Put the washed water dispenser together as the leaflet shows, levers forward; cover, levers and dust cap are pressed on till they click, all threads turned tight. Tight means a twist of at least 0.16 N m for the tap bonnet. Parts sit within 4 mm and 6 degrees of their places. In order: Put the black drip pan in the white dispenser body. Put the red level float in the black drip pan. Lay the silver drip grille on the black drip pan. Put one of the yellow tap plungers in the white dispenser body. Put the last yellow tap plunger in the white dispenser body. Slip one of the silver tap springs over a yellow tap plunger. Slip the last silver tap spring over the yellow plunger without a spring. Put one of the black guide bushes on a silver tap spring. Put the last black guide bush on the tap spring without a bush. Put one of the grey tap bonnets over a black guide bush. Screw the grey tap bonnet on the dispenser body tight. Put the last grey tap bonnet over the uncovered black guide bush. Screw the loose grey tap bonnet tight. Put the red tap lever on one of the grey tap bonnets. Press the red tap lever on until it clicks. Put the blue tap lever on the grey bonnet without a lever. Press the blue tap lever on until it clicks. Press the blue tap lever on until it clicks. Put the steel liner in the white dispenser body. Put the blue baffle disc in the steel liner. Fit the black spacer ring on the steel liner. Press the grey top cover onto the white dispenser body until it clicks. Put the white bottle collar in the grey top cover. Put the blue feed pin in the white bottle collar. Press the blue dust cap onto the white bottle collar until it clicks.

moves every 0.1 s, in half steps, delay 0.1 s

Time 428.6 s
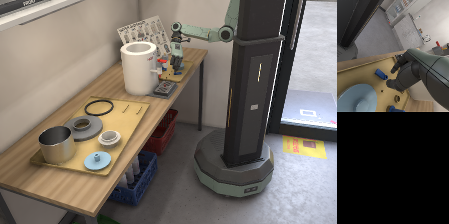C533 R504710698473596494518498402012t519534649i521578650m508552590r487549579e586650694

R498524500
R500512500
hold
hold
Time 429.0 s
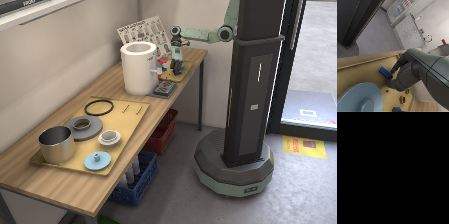C533 R504715697473596493519498402012t519534649i521578650m508552590r487549579e586649694

hold
hold
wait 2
Rt500504500i500499501
Rt500505500i500497501
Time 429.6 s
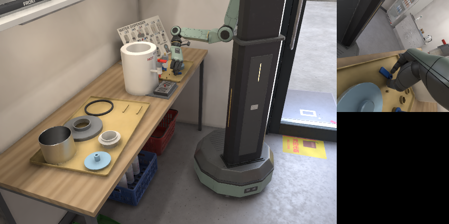C533 R504715697473596493519498402012t519534649i521578650m508552590r487549579e586650694

Rt500505500i500496500
Rt500505500i500494500
Rt500505500i501494500
Rt500503499i500497499
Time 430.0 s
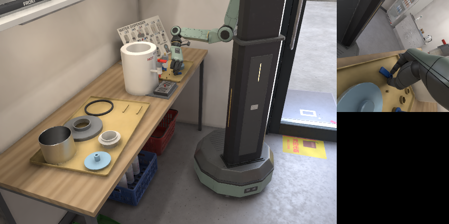C533 R504715697473596493519498402004t519540649i521574651m508552590r487549579e586650694

Rt501508497i501492497m500500498r500500498
Rt501514495i502487495m500499496r500500496
R500492500t502515495i503485495
R502478500t502515495m500500496r500500497
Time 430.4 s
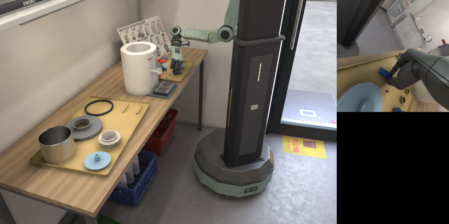C533 R504715697473596493519498402002t519541648i521572650m508552587r487549577e586650694

R502464500m500500496r500500497
R500452498500504500500m500500496r500500497
R498434492500508500500m500500496r500500497
R496414484500512500500m500500496r500501497
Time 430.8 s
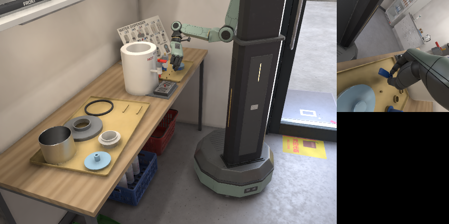C533 R504707697473596494517499402001t519542648i522572650m508552583r487549573e587650694

R491402472500518500500
R487396458500522500500m500501497r500501497
R485396446500524500500
R482400438498526500500
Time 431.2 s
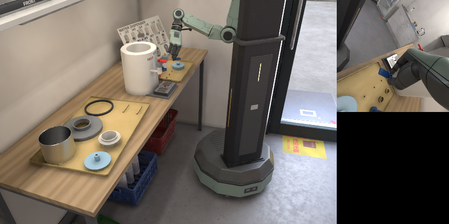C533 R502683690472596499502500400002t519542648i522572650m508552578r487550569e589650692

R480404435498528500500t503514496m500502498r500502499
R478406433498528500500
R476406427498528500500
R476410425498528500500
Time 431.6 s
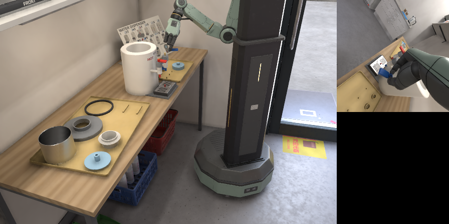C533 R497662676473596505481500402003t519541648i522572650m508554575r487552568e587650689

R478422427498524500500
R480438433498518502500
R482462442498514502500
R485488452498510500500
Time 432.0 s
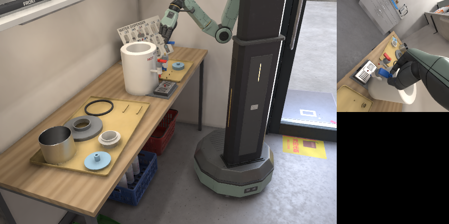C533 R492646660474596510464500407003t519541648i522572650m508555575r487552568e577648686

R491518466498506500500
R495544480498506502500
R498550492498506502500
R500540498
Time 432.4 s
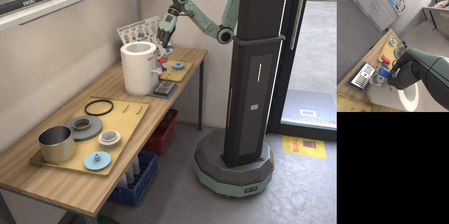C533 R490651653475596511458499409003t519541648i522572650m508555575r487552568e579648683

R502526500
R500512500t504515495i501486495
hold
hold
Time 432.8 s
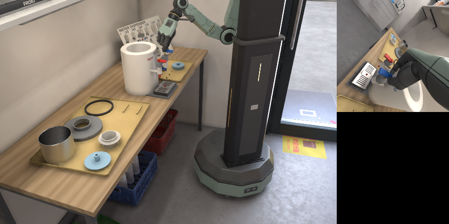C533 R490656653474596510458499409003t520541648i522572650m508555575r487552568e583649683

hold
hold
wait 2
R498502502500502498500
R498506504500506496500
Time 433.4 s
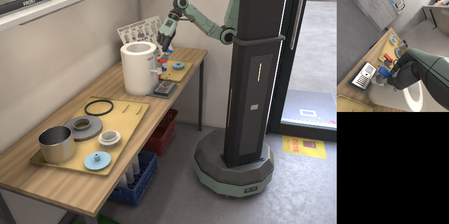C533 R490656653474596510458498409003t521541648i521572650m508555575r487552568e583649683

R498508504500506496500
R498508502500504496500
R498508500t501514496
R500510500
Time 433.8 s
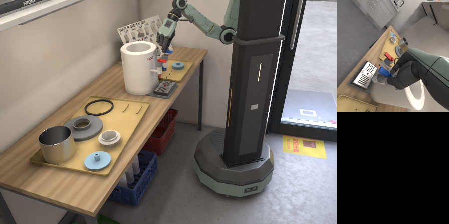C533 R490658654477597511454500411003t521541648i521572650m508555575r487552568e583649683

R500510500
R500508500
R500510500
R500510500
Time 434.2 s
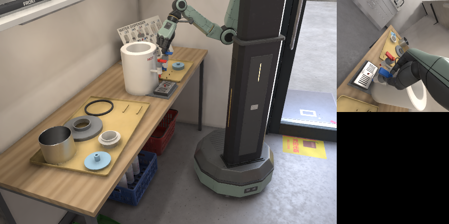C533 R490660654478597511454500411003t520541648i521572650m508555575r487552568e584650683

R500508500
R500508500
R502508500
hold
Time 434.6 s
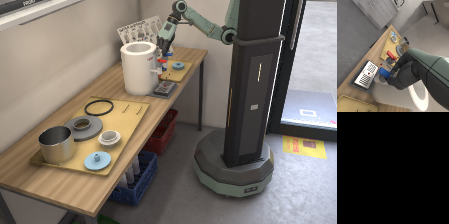C533 R490662654478597511454500411003t520541648i521572650m508555575r487552568e585650683

hold
hold
R500502500500506500500
R500500500500512500500
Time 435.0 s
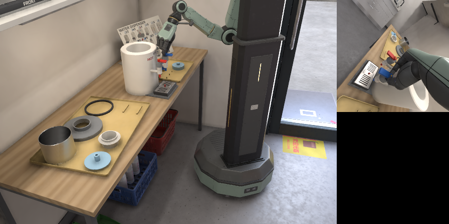C533 R490662654477597511454500411003t519541648i521572650m508555575r487552568e585650683

hold
hold
Rt503511497i502490497
Rt501504499i501496499
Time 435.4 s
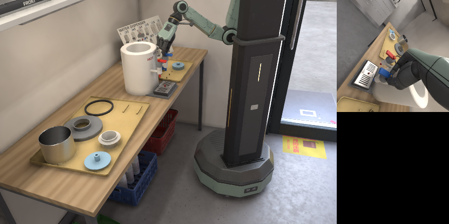C533 R490662654478597512450500414003t519541648i521572650m508555575r487552568e586650683

Rt500499500i500501500
hold
Rt500499500
Ri500501500
Rt500497500i499503500
Rt500493500i499506500m500498503r500498503
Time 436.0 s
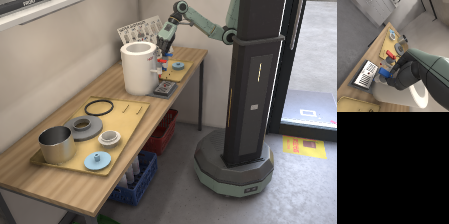C533 R490662654478597512450500414006t519539649i521574650m508555575r487552568e586650683

Rt500494500i499504500m500500505r500497507
Rt500497500m500499506r500497508
Rm500497506r500499507
Rm500498506r500500505
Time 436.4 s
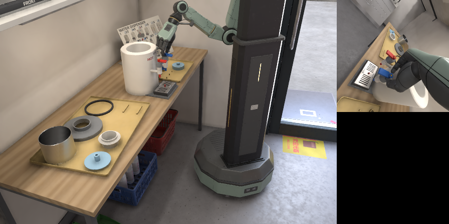C533 R490662654478597512450500414014t519533649i520579650m508554579r487549573e586650683

Rm500499505r500500503
hold
Rm499500503
Rm499501502
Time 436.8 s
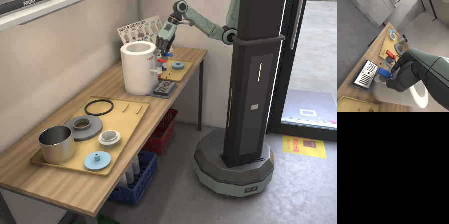C533 R490662654478597512450500414013t519533649i520579650m509551587r487549579e586650683

hold
Rm500501501
Rm500501501
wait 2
R500494500
R500488500
R502484500
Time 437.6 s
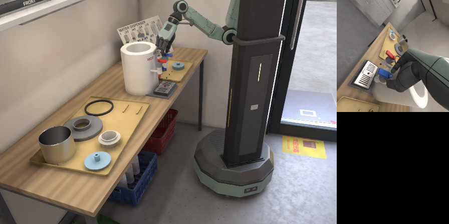C533 R490661654478597512450499414014t519533649i520579650m508552589r487549579e586650683

R504484498
R502488498
hold
R500498500
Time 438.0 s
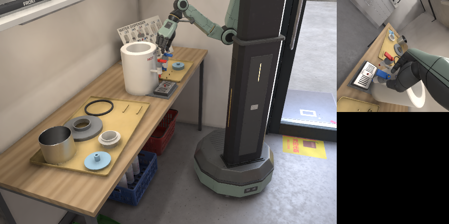C533 R490658654478597512450500414014t519533649i520579650m508552589r487549579e585650683

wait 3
Rt500504500i500497500
Rt500505500i500495500
Rt500505500i501495500
Rt500504500i501495500
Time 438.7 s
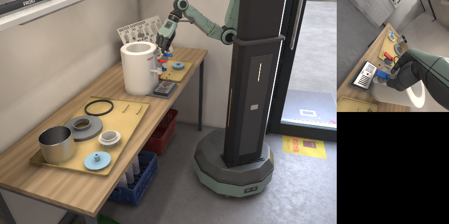C533 R490658654478597512450500414009t519536649i521577650m508552589r487549579e584650683

Rt500504500i501495500
Rt500504500i500495500
Rt500504500i500495500
Rt500504500i500495500
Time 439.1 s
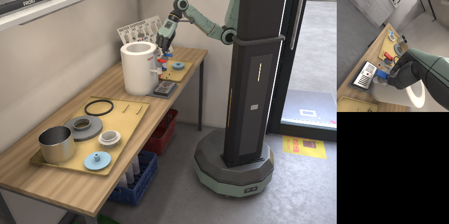C533 R490658654478597512450500414000t520542649i521570650m508552589r487549579e584650683

Rt500504500i501495500
Rt500504500i501495500
Rt500505500
Rt500505500
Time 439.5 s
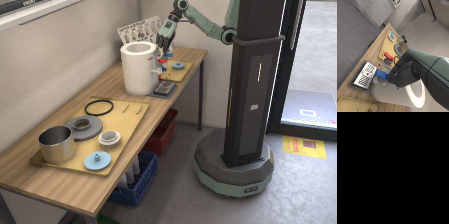C533 R490658654478597512450500414000t520546649i522564651m508552589r487549579e584650683

Rt500509497i501490497m500500499r500500499
Rt501513495i502485495m500500496r500500496
Rt500504498i501494498
Rt500503499i500497499m500500496r500500496
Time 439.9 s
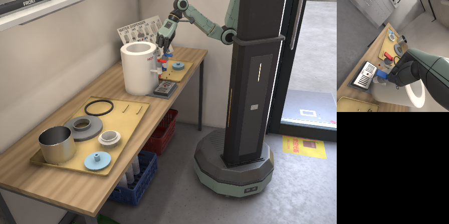C533 R490658654478597512450500414000t519548649i522562650m508552587r487549577e584650683

Rt500503499i500499500m500500497r500501498
Rt500503499i500501500m501500500r500500501
Rt501505499i501498500m500500502
Rt501505499i501496499m500500501r500500501
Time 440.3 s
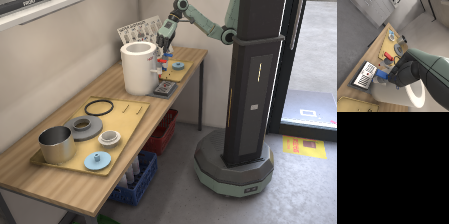C533 R490658654478597512450500414000t519547649i522563650m508552584r487549575e584650683

Rm500500499r500501499
Rm500500498r500501498
Rm500500498
Ri500497499
hold
R500504500t500503499i500498500m500500501
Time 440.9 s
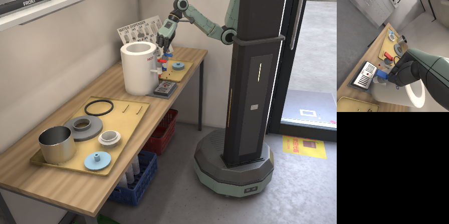C533 R490658654478597512450500414000t519548649i523563651m508552583r487550574e584650683

R500506500t500502499m500500502r500499501
R500506500t500504498i501497499r500499502
R500506500m500501500r500500501
Ri501495499m500500499r500501499
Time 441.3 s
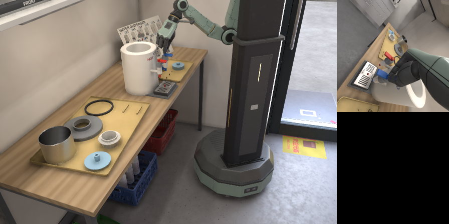C533 R490659654478597512450499414000t519548648i522563650m508552585r487549575e585650683

R502504500t501506498i501492497r500500499
Rt501507498m500500501
Rm500500501r500500501
Ri501494498m500500501r500500501
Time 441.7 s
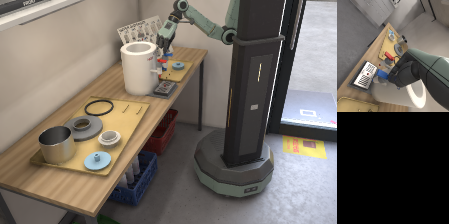C533 R490659653478597512450499414000t519548648i523562650m508553584r487549574e585650683

R500504502t501508498i501493498
Rt501509498i501492498
Rt501508498i501491497
hold
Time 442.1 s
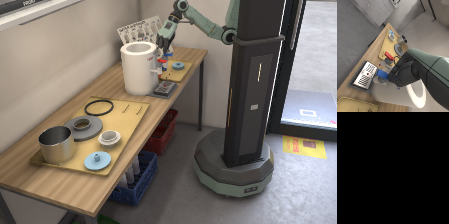C533 R490659654478597512450499414000t519549648i522562650m508553585r487549575e585650683

hold
R500504502500508498500
R500504502500514498500
R502504500500516500500
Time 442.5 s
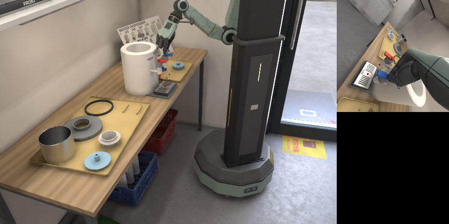C533 R490659654479597513446499416000t518548649i522562650m508553585r487549575e585650683

R502504500500514500500r500500501
R500504500502508500500
hold
R500504502
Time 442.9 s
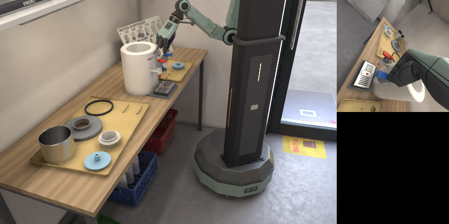C533 R490659653480597515440500420000t518548649i522562650m508553585r487549576e587650683

hold
hold
R500504500
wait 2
R500506502
R500508502
hold
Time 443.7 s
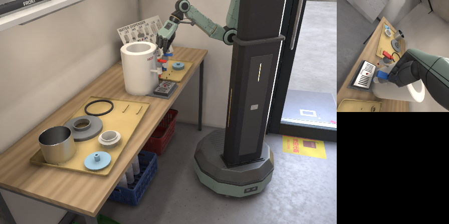C533 R490659653479597515440499420000t518548649i522562650m508553585r487549576e587650683

hold
R502508502
hold
Rt502507498
R500508502
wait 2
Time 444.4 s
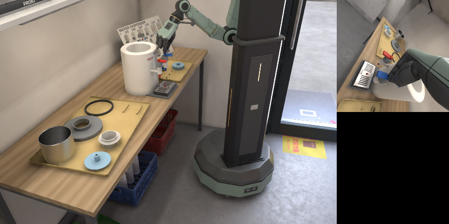C533 R490660653479597515440499420000t518550648i523561650m508553585r487549576e587650683

hold
R502504502
R502500502
R502500500
